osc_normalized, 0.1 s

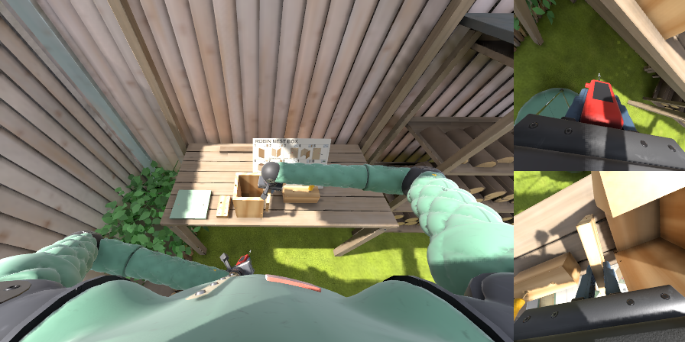R 599 -66 879, 17 -3 -98, 17 99 0, 15. L 282 59 771, 50 -13 -86, 29 -91 31, 42. Base. Head 0 52. Camera 136 1 1643, 61 0 -79, 0 -100 0

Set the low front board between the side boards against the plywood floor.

[0.004, 0.008, -0.009, 0.000, 0.000, 0.000, 0.99, -0.015, -0.051, 0.038, -0.037, -0.140, 0.044, 0.42, 0.000, 0.000, 0.000, 0.000, 0.000]
